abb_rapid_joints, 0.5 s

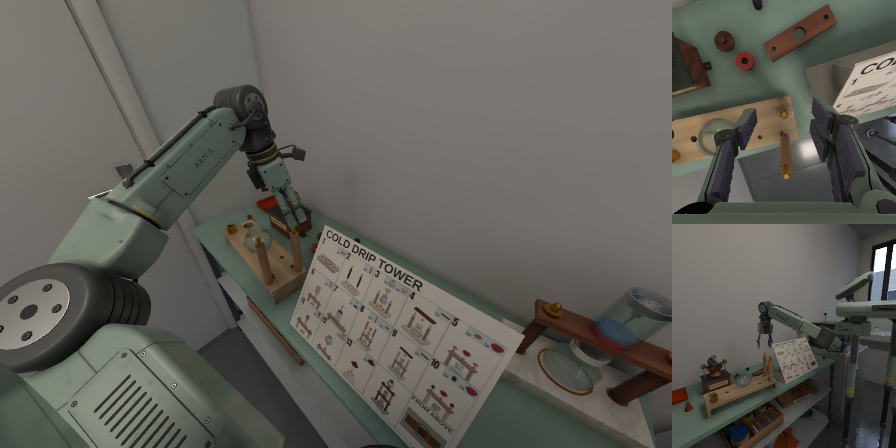R joints -94 106 67 85 -115 -101 -147, 614 353 1048, 21 -15 -97, -56 -83 0, 60. Torso joints 600. Base. Camera 235 39 1347, 73 36 -57, 44 -90 0
MoveAbsJ [-93.5,106.2,66.8,84.8,-114.6,-101.4,-146.6], vmax, fine, tool0;
g_MoveTo 60.4;
Set_torso [600.4];
Set_base [0.0,0.0,0.0];

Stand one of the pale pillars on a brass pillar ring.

MoveAbsJ [-94.3,103.8,67.9,87.7,-112.9,-99.7,-146.6], vmax, fine, tool0;
g_MoveTo 38.4;
